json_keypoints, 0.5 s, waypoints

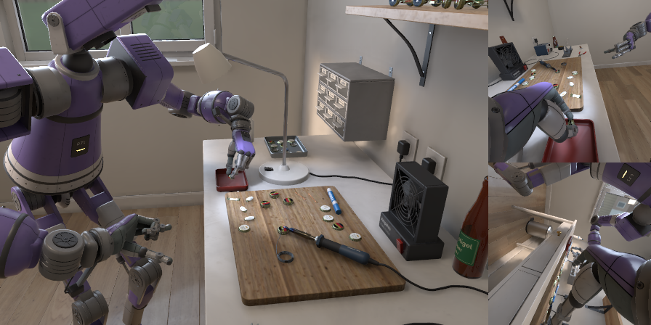R 470 -61 822, 60 73 -34, -76 65 6, 72, tips 15 -12 123, 15 105 124, 6 44 74, -10 40 66. L 334 313 814, -14 -38 -91, -93 37 -2, 6, tips 15 -31 123, 16 -59 124, 7 -45 63, -10 -43 56. Camera 1049 -498 1316, -58 71 -40, 78 63 -1
{"right": {"points": [398.2, -148.4, 862.7, 504.5, -91.0, 819.0, 435.0, -31.2, 824.9], "thumb": [14.7, -12.4, 122.9], "index": [15.0, 105.3, 123.8], "middle": [6.3, 43.7, 74.1], "ring": [-10.4, 39.9, 65.6]}, "left": {"points": [349.9, 359.0, 923.4, 321.7, 317.7, 813.5, 345.6, 308.1, 814.0], "thumb": [15.2, -31.1, 123.4], "index": [15.9, -58.5, 124.4], "middle": [6.8, -45.1, 63.0], "ring": [-10.3, -43.4, 55.8]}}

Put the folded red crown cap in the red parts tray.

{"right": {"points": [398.2, -148.3, 862.6, 504.5, -90.9, 818.8, 435.1, -31.2, 824.7], "thumb": [14.8, -11.8, 123.5], "middle": [6.2, 43.6, 74.1], "ring": [-10.4, 39.8, 65.6]}, "left": {"points": [325.1, 389.4, 910.4, 299.4, 346.3, 800.8, 320.5, 338.7, 801.2], "thumb": [15.2, -32.6, 123.4], "index": [15.9, -57.0, 124.4], "middle": [6.8, -45.1, 63.4], "ring": [-10.2, -43.3, 56.2]}}
